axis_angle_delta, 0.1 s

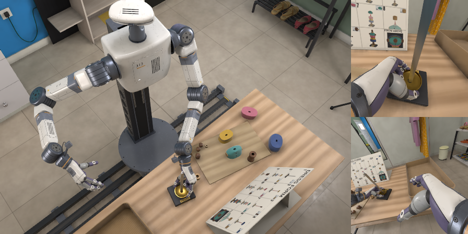R 381 -432 286, 20 74 -64, 97 -26 0, 96, tips 15 -12 123, 21 106 124, 4 106 125, -13 107 122, -28 104 102. L 583 -105 41, 20 -63 -75, -95 -31 1, 46, tips 14 -5 124, 15 -86 126, 6 -45 62, -10 -43 56, -22 -42 51. Base. Camera 1061 -454 1673, -45 29 -84, 55 84 0

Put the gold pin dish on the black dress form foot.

right thumb: 0.0 0.0 0.0
left position: 0.0 0.0 0.0; gripper: 3.1; thumb: 0.1 -1.4 0.0; index: 0.1 1.3 -0.1; middle: 0.0 0.0 0.0; ring: 0.0 0.1 0.0; little: 0.1 0.1 0.1
base: 0.0 0.0 0.0
